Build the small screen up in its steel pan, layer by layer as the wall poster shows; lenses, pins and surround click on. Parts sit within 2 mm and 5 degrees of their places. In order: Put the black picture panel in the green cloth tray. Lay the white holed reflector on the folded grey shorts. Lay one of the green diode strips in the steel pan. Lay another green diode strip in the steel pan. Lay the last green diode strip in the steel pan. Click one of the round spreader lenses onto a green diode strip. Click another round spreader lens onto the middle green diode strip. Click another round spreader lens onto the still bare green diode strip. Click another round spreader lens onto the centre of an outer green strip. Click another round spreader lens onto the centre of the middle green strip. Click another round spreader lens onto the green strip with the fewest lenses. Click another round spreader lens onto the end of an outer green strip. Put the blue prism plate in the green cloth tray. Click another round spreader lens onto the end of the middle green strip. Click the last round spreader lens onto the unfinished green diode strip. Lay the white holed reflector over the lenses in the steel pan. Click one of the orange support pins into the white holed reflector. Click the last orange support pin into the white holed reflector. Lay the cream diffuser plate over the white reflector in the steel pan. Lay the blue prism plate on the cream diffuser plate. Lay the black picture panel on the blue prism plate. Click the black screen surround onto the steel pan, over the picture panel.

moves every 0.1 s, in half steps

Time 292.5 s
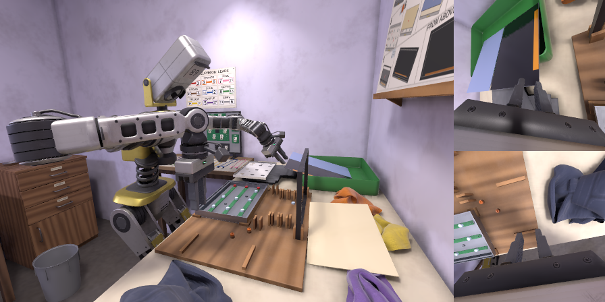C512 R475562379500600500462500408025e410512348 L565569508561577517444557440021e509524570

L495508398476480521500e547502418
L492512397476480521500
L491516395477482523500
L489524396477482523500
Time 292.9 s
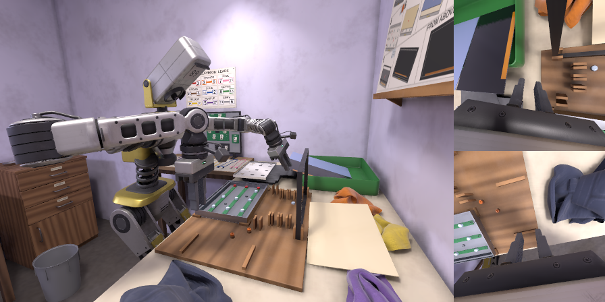C512 R475562379500600500462500408025e410512348 L563572486545589511447536424021e518525552

L489528396475480522500
L489532396475480522500
L488536398477482523500
L488540403479482522500e500522424
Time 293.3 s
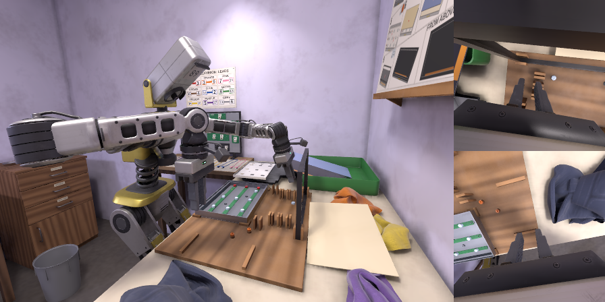C512 R475562379500600500462500408025e410512348 L561579464528596500454514412021e521531534

L488540412480482520500e496520430
L491532434484488513500e494518450
L494524457489492509500e495516467
L498512479e498506486
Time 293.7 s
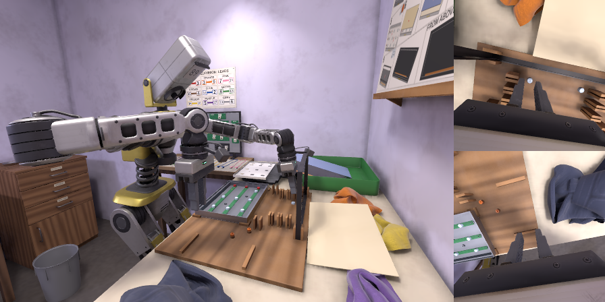C512 R475562379500600500462500408025e410512348 L559585451519598493462500408021e520535522

hold
hold
hold
hold
hold
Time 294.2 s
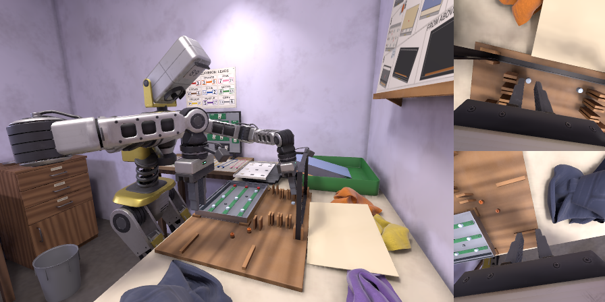C512 R475562379500600500462500408025e410512348 L559585451519598492462500408021e520535521

L499508498
L498516496497500499500
L497520497
L496518502500500500500
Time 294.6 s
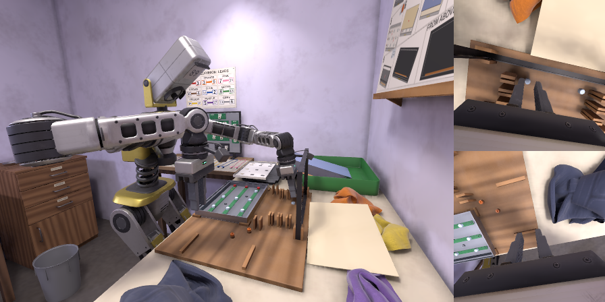C512 R475562379500600500462500408025e410512348 L558588450519598491462499408021e520536522

L498512501
hold
hold
hold
L498506501
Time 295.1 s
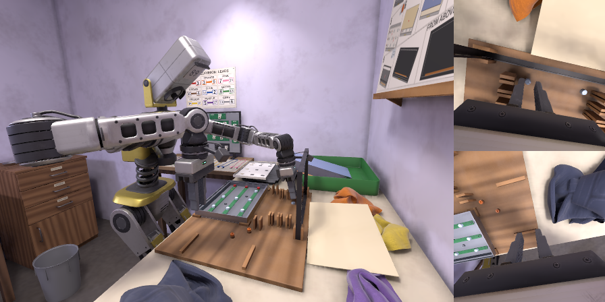C512 R475562379500600500462500408025e410512348 L558589450519598492462500408021e520537521

L498512501
L501520502
L501522502
L500520500
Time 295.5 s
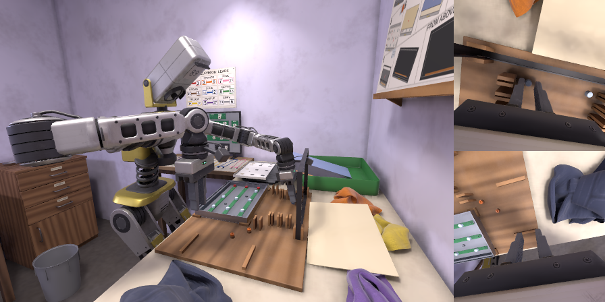C512 R475562379500600500462500408025e410512348 L558594451519598492462500408021e519539522

L500516500
L500512500
L500508500
hold
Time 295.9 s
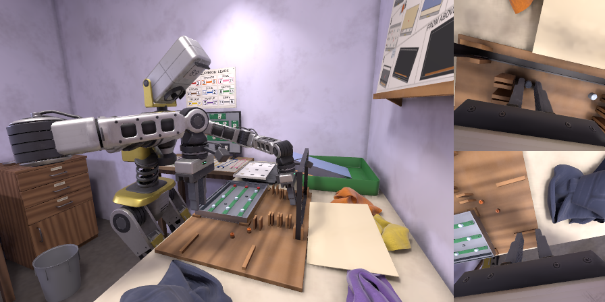C512 R475562379500600500462500408025e410512348 L558596450519598492462500408021e519540521

hold
L500500500500500500479
hold
hold
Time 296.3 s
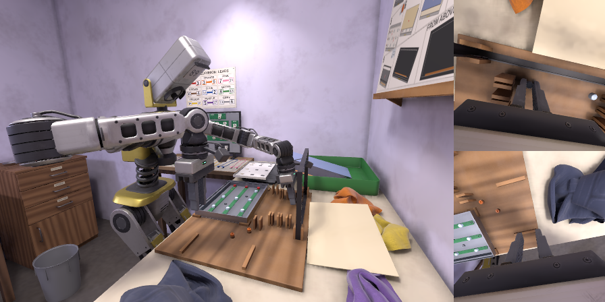C512 R475562379500600500462500408025e410512348 L558596450519598492462500408013e519540521

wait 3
L500498500
L498490501
L493478503
L480460509500504500500
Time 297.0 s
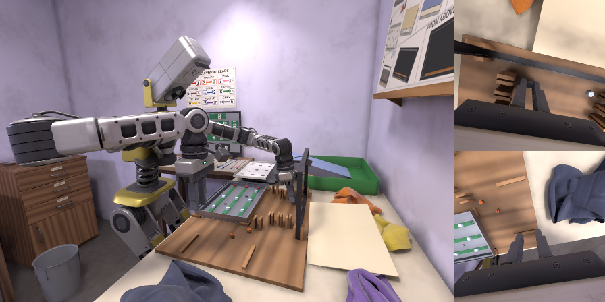C512 R475562379500600500462500408025e410512348 L557593451519598492462500408013e519539522

L464446513500510500500
L447442528498514501500
L432450540497518499500e503484566
L424468555497522499500e497490578
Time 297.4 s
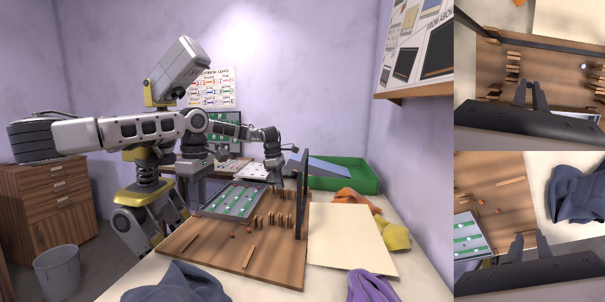C512 R475562379500600500462500408025e410512348 L545581458520597488451499413013e520536533

L418486562500526500500
L415500565501528502500
L414506564501528502500
L412512564503528503500
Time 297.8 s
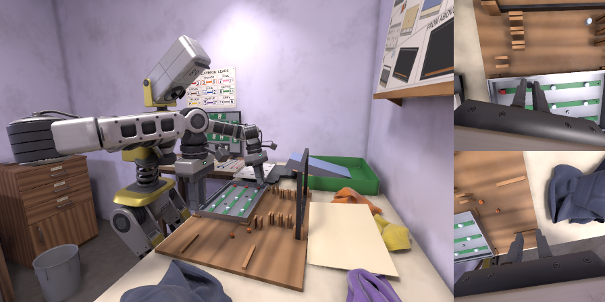C512 R475562379500600500462500408025e410512348 L527581471517597484435499424013e517537550

L414514564503530503500
L427522558503528503500
L444528551503522503500
L465526535503514503500
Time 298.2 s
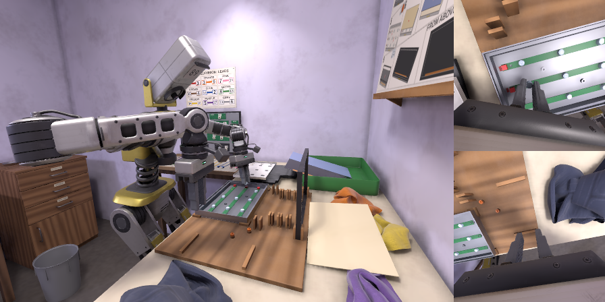C512 R475562379500600500462500408025e410512348 L513585483513598484422500437013e511538563

L484520518501508502500
L494512507
hold
hold
hold
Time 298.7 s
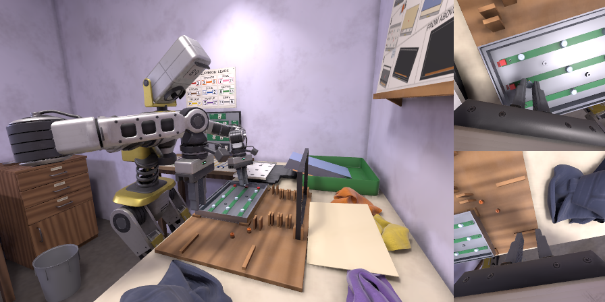C512 R475562379500600500461500408025e410512348 L512587485512598483421499439013e509539566

L499508498
L499516498e501500497
L499526498
L499530498
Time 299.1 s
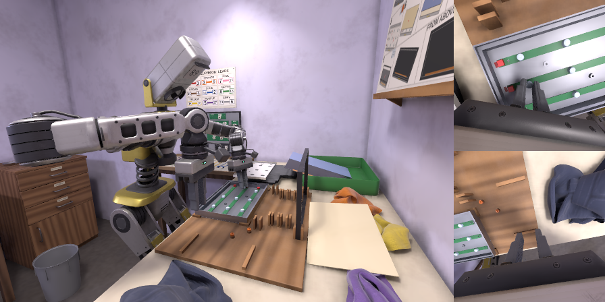C512 R475562379500600500462500408025e410512348 L511591484512598483421499439013e509539565

L499530498
L500526500
L500522500
L500524500
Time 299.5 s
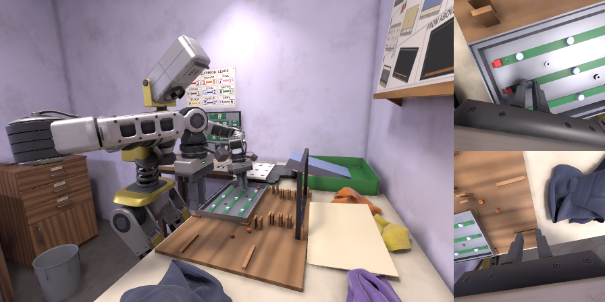C512 R475562379500600500462500408025e410512348 L511594484513598483421500439014e508541565

L500520500
L500514500
L500510500
L500504500
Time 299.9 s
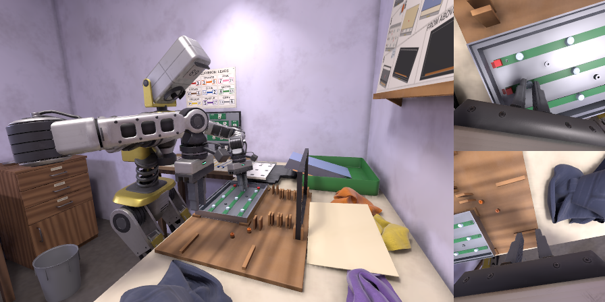C512 R475562379500600500462500408025e410512348 L511594484512598483421500439013e508541565

hold
hold
L500500500
hold
hold
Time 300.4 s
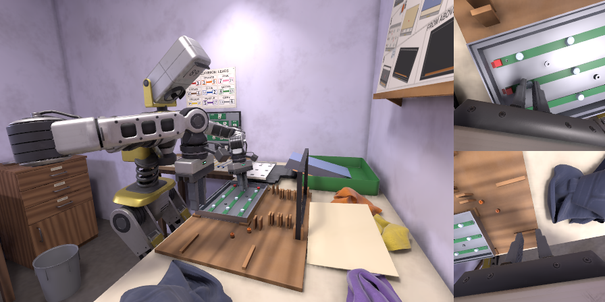C512 R475562379500600500461500408025e410512348 L511594484512598483421499439013e508541565

hold
R512504508499504498496 L500500500500500500511
R529510516497510497500
R550518529491520495500
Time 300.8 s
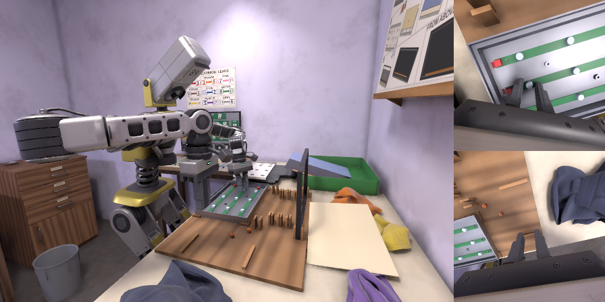C512 R479563381501600498457499410021e414511348 L511594484512598483421499439024e508541565

R565522539488526492500
R575526546486530489500 L501492502
R578526549485532487500 L502480504
R580526548486532489500 L504460514503496501500
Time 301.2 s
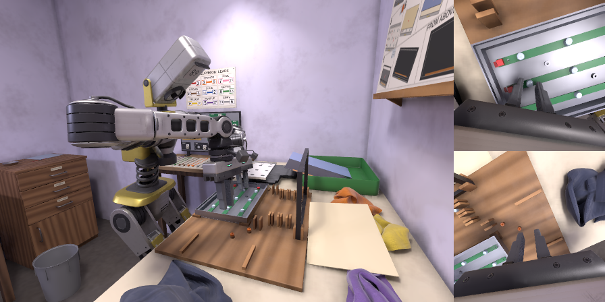C512 R495569391507599486437494422021e434506350 L511591485512598484421499439024e508540566

R580524548486532489500e607480541 L509442526504492505500
R577522547485532487500e606486552 L515432544505490507500
R575522548485532487500e600492559 L518430557508488508500
R575522548486532489500 L522432565508486508500
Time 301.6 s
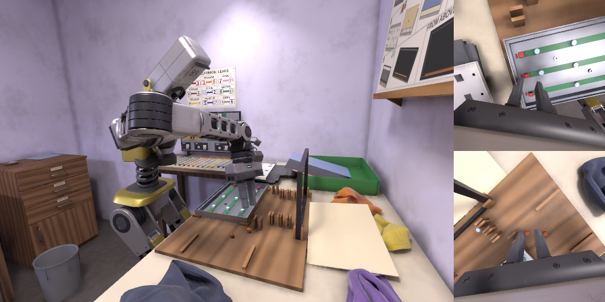C512 R512574401510596474420492440021e457503361 L515576495509599489426499432024e507533571

R576522545486532489500 L525434568508486508500
R575524546485532487500 L524436570508486509500
R573524547485532487500 L522436571508486509500
R573526547484532487500 L523440568510486509500
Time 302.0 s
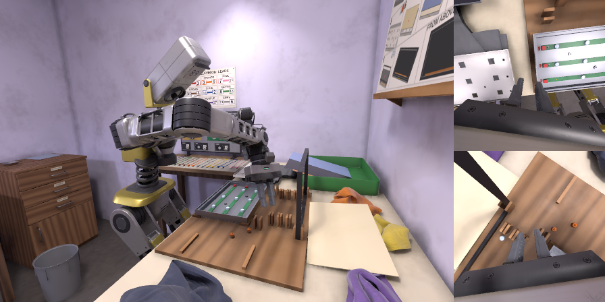C512 R528579411510591461408494462021e475505378 L520563510503600495434499425024e501525580

R573526547484530489500 L521444563509486507500
R570528546486530489500 L516458547507490506500
R564528542486528489500 L509472531504494505500
R547524532490520491500 L505486515
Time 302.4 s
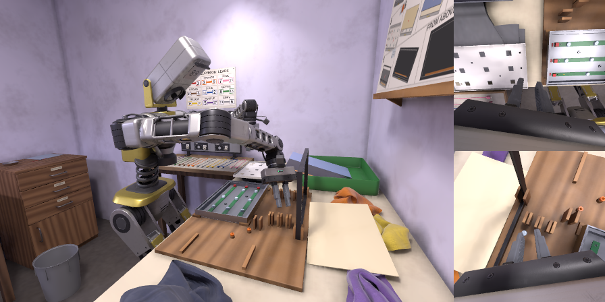C512 R542585420507586450401498483021e488513399 L523555519499600500439499421024e498521583

R530516520493514494500
R516506506
R505502502
hold
hold
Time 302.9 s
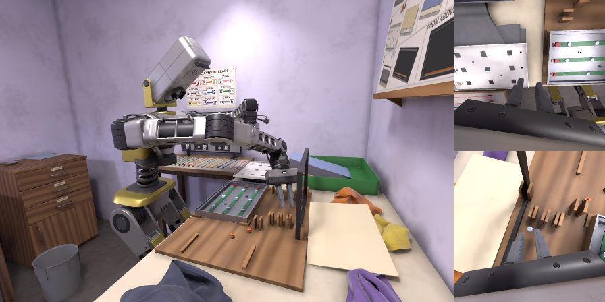C512 R545586422506585448401500487021e490516406 L523554519500600500439499421024e498521583

R499500498
R499502498
R499504498
R499504498
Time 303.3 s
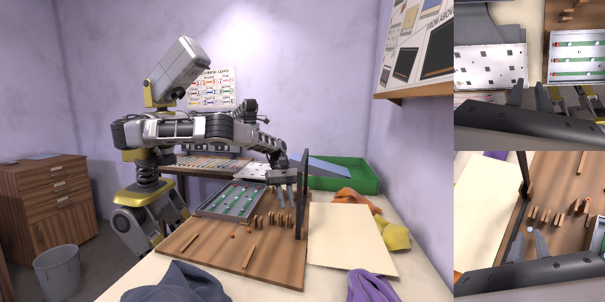C512 R544587422507585448401500487021e490516406 L523554519500600500439500421024e498521583

hold
R499502498
R501504497
R502510495
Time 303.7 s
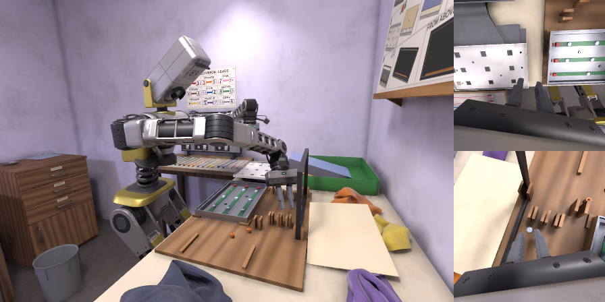C512 R544587421507585448401500487021e489516406 L523554519499600500439499421024e498521583

R500516491
R501522487
R502524484
R503522486
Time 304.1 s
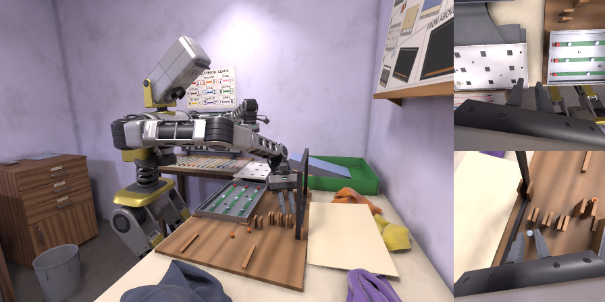C512 R545592419506585448401500487021e489519405 L523554519499600500439499421024e498521583

R502518488
R500516491
R501512493
R500508496
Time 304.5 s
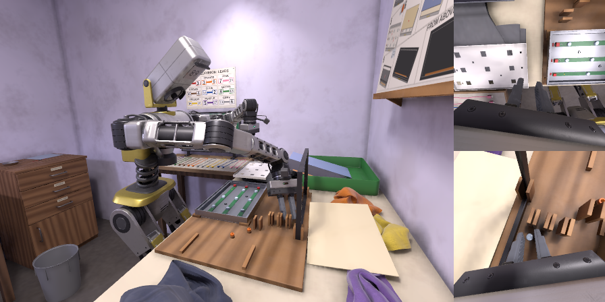C512 R545595417507585448401500487021e489521404 L523554519500600500439500421024e498521583

hold
hold
R500500500499500498479
hold
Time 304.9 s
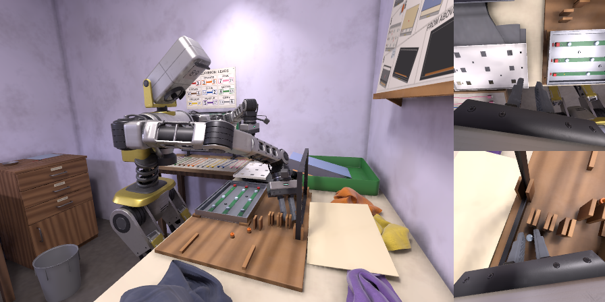C512 R545595417507585448401500487014e489521404 L523554519499600500439499421024e498521583

R502498499500500500500
hold
R500500500
hold
R500500500
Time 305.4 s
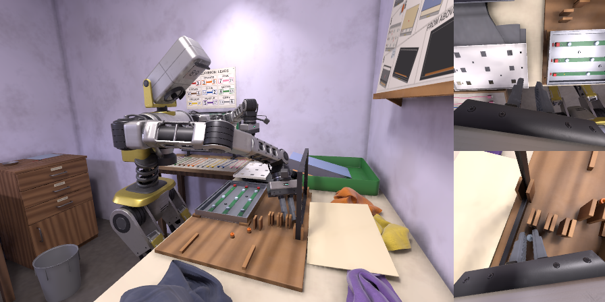C512 R545595417507585448401500487014e489521404 L523554519499600500439499421024e498521583

R500494504
R498484510
R496472517
R495466524500502500500
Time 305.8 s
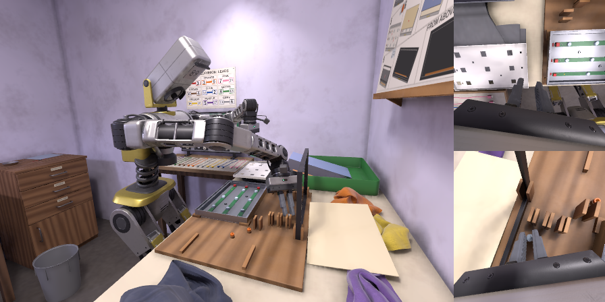C512 R545591419507585448401500487014e489519404 L523554519499600500439500421024e498521583

R490462528500510500500
R484462533500518500500
R477468538501526502500
R472472541500534500500
